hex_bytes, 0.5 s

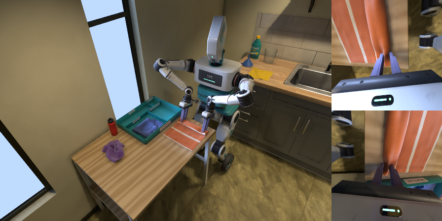R 69 1109 1273, -21 95 -24, -63 -32 -71, 23. L 225 1110 1139, -21 95 -23, 63 32 71, 21. Base. Camera 1132, -4 62 79, 100 7 0

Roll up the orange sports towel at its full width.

7FF8338016AC7FE801ECB7FF7CF8199537EF800EFD800800800
